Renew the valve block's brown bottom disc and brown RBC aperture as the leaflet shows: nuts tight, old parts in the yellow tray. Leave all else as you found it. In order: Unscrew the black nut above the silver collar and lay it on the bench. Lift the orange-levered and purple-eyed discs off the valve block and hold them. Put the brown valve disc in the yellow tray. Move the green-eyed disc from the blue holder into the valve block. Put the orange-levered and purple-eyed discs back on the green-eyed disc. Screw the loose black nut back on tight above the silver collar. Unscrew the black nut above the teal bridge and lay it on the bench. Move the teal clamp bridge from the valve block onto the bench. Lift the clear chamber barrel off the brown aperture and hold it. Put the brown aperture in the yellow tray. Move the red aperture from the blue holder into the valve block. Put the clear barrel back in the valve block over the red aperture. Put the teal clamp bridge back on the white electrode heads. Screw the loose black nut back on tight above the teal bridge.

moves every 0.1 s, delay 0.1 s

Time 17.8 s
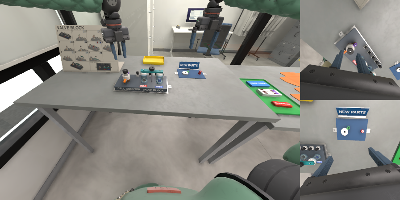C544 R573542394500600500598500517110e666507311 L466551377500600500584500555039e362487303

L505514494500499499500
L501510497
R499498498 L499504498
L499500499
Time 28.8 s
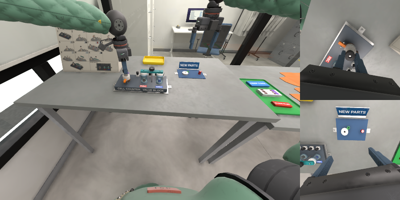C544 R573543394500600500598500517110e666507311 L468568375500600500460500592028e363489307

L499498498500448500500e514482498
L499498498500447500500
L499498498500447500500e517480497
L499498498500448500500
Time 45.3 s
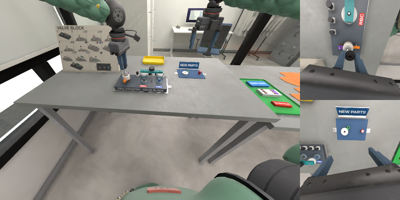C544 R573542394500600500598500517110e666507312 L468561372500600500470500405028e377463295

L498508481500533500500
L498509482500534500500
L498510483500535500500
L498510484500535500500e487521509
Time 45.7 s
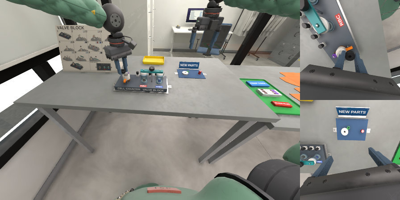C544 R573542394500600500598500517110e666507312 L467565364500600500423500436028e367471295

L498510485499535500500e489520509
L498510485499535500500e489520509
L499510486500535499500e489521509
L499511486500535499500e489522509
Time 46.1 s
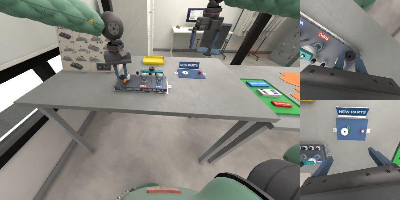C544 R573542394500600500598500517110e666507312 L467570358500600500403500478028e363477296

L498512487500535500500e491521509
L498512486500535500500e492521508
L499513486500536500500e491522509
L498515487500535500500e492522509
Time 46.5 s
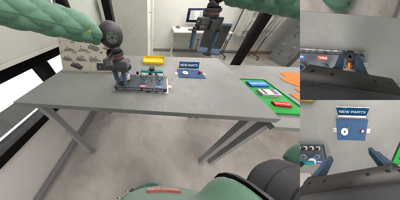C544 R573542394500600500598500517110e666507312 L466575353500600500405500530028e358484298

L498519487500534500500e493522510
L499521488500532499500e494522510
L499521492500524499500
L499520496500514500500
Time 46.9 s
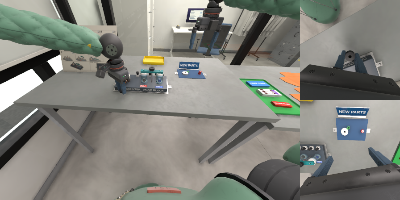C544 R573543394500600500598500517110e666507312 L466584348500600500430500572028e354493301

L499514498500507500500
L500507499
L499502499
L499500499500500500511
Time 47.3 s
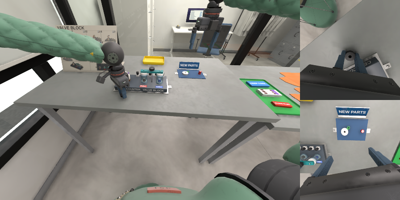C544 R573543394500600500598500517110e666507311 L466590348500600500437500578028e354497303

L499500499
hold
hold
hold
hold
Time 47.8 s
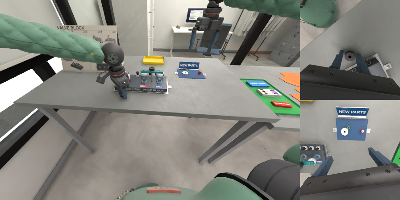C544 R573543394500600500598500517110e666507311 L466590348500600500437500578039e354498303

hold
L499492499
L499484499501501500518
L500475499501509500500
L500470499500518500500e501495497
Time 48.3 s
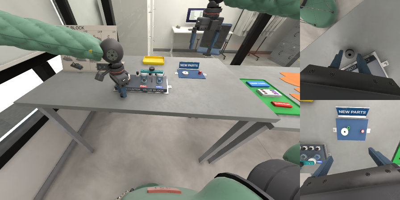C544 R573543394500600500598500517110e666507311 L466586348500600500439500579054e353496302

L500470501500526500500e500497498
L500472504500532500500e500502501
L499476506500534500500e501506504
L499478507500534500500
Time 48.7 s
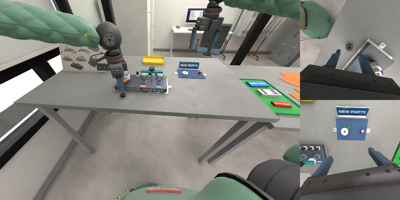C544 R573542394500600500598500517110e666507312 L466573350500600500476500597057e353494300

L500481507500534500500
L500483509500535500500
L500485511500535500500e505509510
L501486513500534500500e506507510
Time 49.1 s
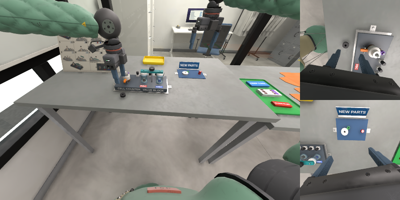C544 R573543394500600500598500517110e666507312 L467565354500600500534500594057e352498302

L501488514500534500500e506510512
L500490515500535500500e506512513
L500491516500535500500e505513513
L501492517501534500500e507513514
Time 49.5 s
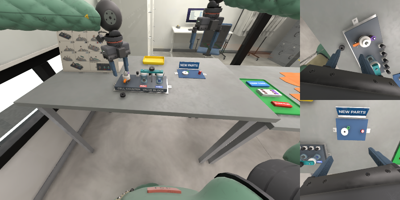C544 R573542394500600500598500517110e666507311 L467561361500600500576500565057e354501305

L501494519501535500500e508514515
L501496519500534500500e509514515
L501500521500533500500e510515516
L501504520500529500500
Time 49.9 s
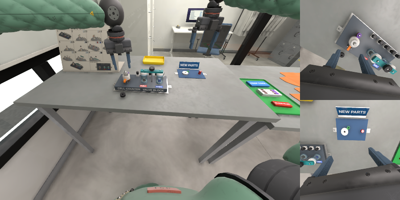C544 R573542394500600500598500517110e666507311 L468559369500600500597500524057e356505309

L500513513500523500500
L499520506501516500500
L499524501501508500500
L499525499e502514507
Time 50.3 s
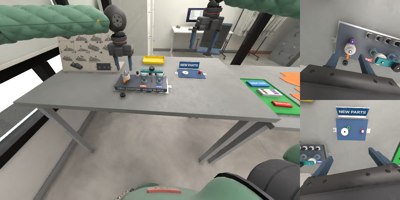C544 R573542394500600500598500517110e666507311 L468566374500600500600500494057e357511313

L500524499e502513507
L500519499500500500500e501512506
L499513499e503510506
L499507499e502507504
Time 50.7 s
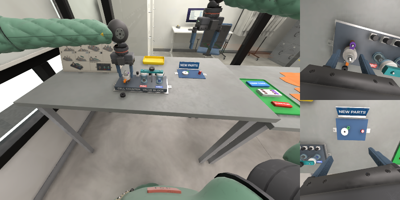C544 R573542394500600500598500517110e666507311 L468576375500600500600500493057e357516315

L499503499
L499500499500500500476
hold
hold
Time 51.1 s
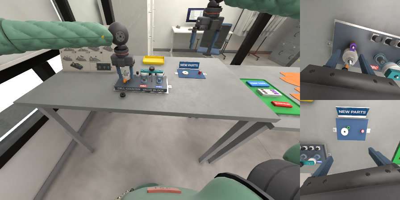C544 R573542394500600500598500517110e666507311 L468578375499600500600500493057e357517315

hold
hold
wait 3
R492499497500501500460 L500493498
R482500496500502500460 L500486498
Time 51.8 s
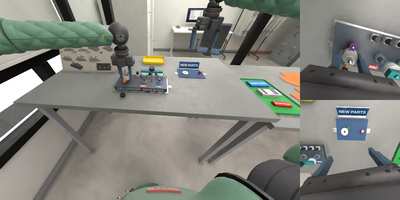C544 R573542394500600500599500517110e666507311 L468578375499600500600501493041e357517315

R468501493500504500460 L499481499
R455502491500506500460e476484522 L499479499
R447503489500509500471e470479524 L499476499
R446503489501510500500 L499476499
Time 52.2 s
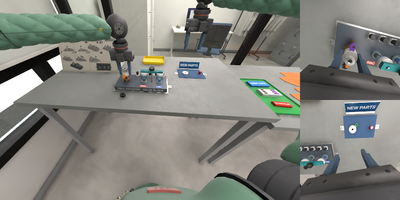C544 R557544391500600500600500510057e660503316 L468570374499600500600501493041e357514314

R447503489501511500500 L499477499
R447503489500512500500e464483526 L497477501
R446505489500513501500e461481525 L488477506
R445505489500513501500e459483525 L476476512
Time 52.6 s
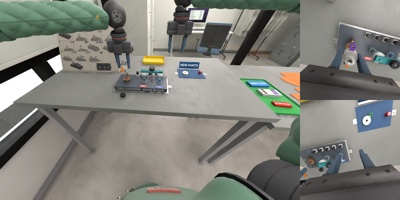C544 R534546387501600500600499492056e647495326 L467561375499600500600501493041e358510313

R445505489500513500500e457485525 L466478517
R445505488500514500500e455486524 L460480521e489501490
R446506489500514501500e455488523 L457483523e489502491
R448507489500513501500e454489521 L458484523501500500500e491504493
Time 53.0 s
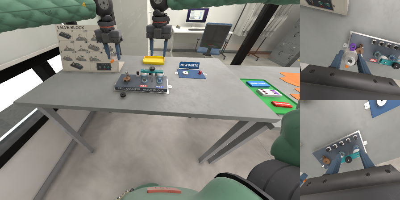C544 R511549382501600500596499472056e630486335 L452552384500600499600500493041e353509308

R448508489500512500500e451490521 L458485524e492505494
R448509489501512500500e450492520 L460486522e494505496
R448511490501511501500e449494519 L468489518e497504499
R451513490500510501500e450497518 L477492513e500504501
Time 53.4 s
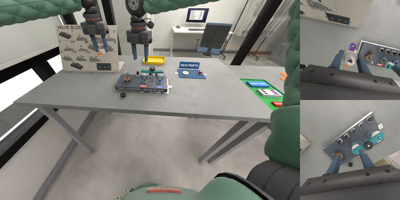C544 R485555378501600500588500452056e606479343 L433546395500600500600500493041e349510303

R456516491500508501500e453502517 L486494508
R463520492500506501500e459506516 L494496503
R478523494500504500500 L499497501
R492523497
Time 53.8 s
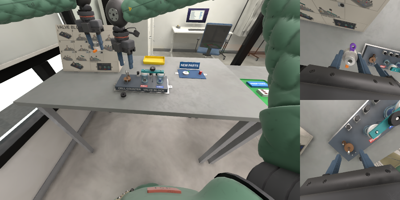C544 R470562375500600500583499444056e592478347 L429545397500600500600500493041e348510302

R500526499
R501528499
R501526499e493515510
R501523499e493512508
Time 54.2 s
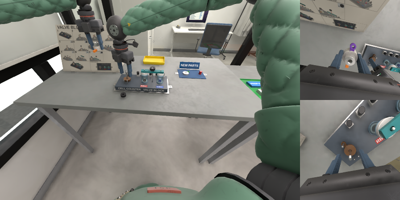C544 R469574374501600500583499444056e588483351 L429545397500600500600500493041e348509302

R501515499
R501508499
R501502499
R502500499
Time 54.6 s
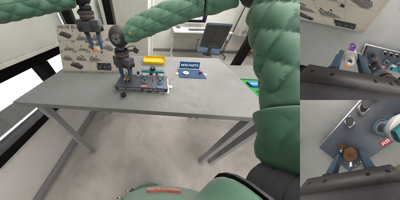C544 R469580374501600500583499444056e587485352 L429545397500600500600500493041e348509302

hold
R501499500500500501476
hold
hold
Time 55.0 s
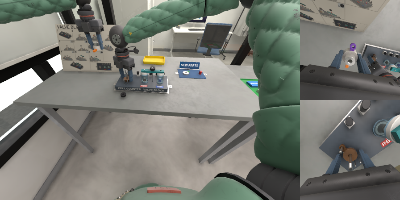C544 R469581375500600500583500444050e587485353 L429545397500600500600500493041e348509302

hold
hold
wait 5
L503497499
L504497499
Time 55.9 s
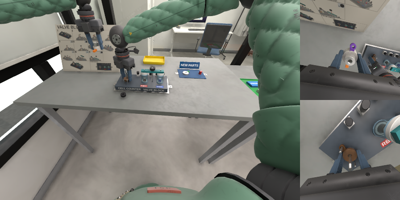C544 R469581374500600500583500444041e587485353 L429545397500600500600500493041e348510302

hold
hold
hold
R500492499
R500486499
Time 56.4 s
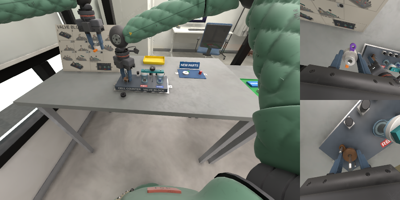C544 R469581374500600500583500444041e587485353 L430545397500600500600500493041e348509302

R500480499
R501477499
R501475499e499494497
R501476499
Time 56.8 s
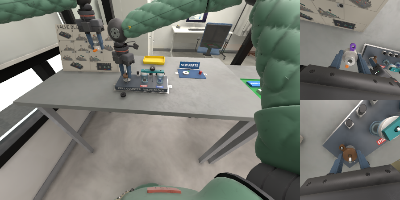C544 R469574374500600500583500444041e589483351 L430545397500600500600500493041e348509302

R501477499
R501478500
R504482504500501500500
R508487510
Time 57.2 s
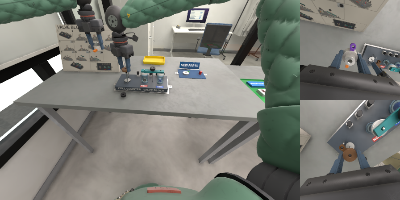C544 R469563375500600500583500444041e590479348 L430545397500600500600500493041e348509302

R514493522500501500500
R520497533500502500500e507511505
R525500541500503500500e508513506
R527501544501503500500e508515507
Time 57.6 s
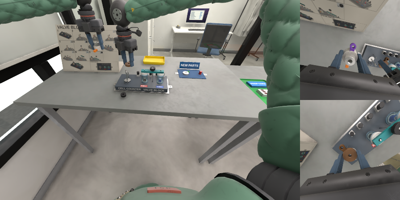C544 R474561384500600499582500442041e594481348 L430545397500600500600500493041e348509302

R527503544501504500500e507517508
R527503544501504500500e505518509
R527504544501504500500e502518510
R527504545500504500500e500518510
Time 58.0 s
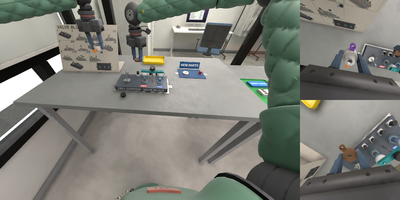C544 R485563403500600500578500438041e599486350 L430545397500600500600500493041e348509302

R527504545500505500500e498518510
R527504544501505500500e496518511
R527505544501505500500e495519512
R525505542501504500500e492519512
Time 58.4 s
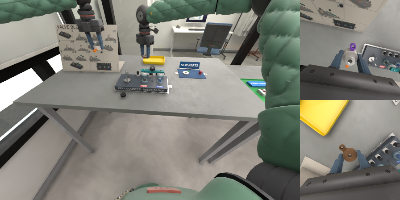C544 R497565423500600499574500432041e601491352 L430545397500600500600500493041e348509302

R525506543501504500500e489520513
R526507543501504500500e487521514
R527508544501504499500e485522515
R526510543501504499500e482524516
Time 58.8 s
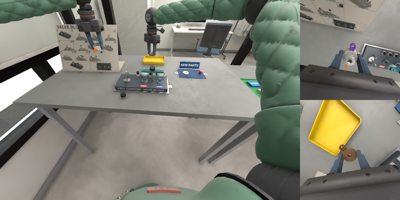C544 R507569443500600500569500428041e600497355 L430545397500600500600500493041e348509302

R523512540500503500500e481526515
R521515535500502500500e480527515
R514516523501501500500
R508515512501501500500
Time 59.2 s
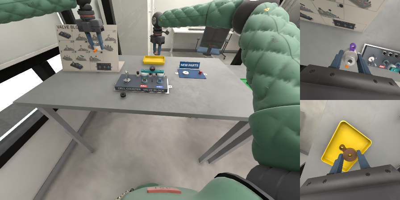C545 R518575460500600499566499425041e595505360 L430545397500600500600500493041e348509302

R503511504
R501506500
hold
hold
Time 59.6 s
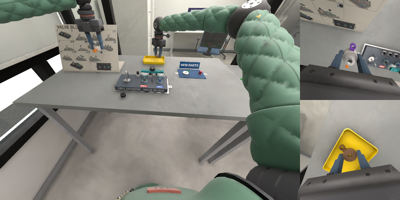C545 R520581464500600500565500424041e595509361 L430545397500600500600500493041e348509301

hold
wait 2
R501497498
hold
hold
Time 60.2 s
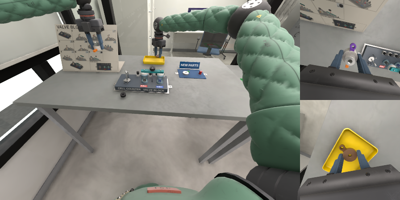C545 R520581464500600500565500424041e595509361 L430545397500600500600500493041e348509302

hold
R498502494
R497507489
R498513491
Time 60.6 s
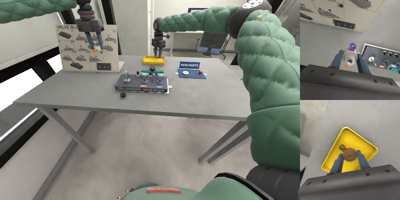C545 R519582462500600500565500424041e595509361 L430545397500600500600500493041e348509302

R499516495
R500514497
R501507498
R501502499
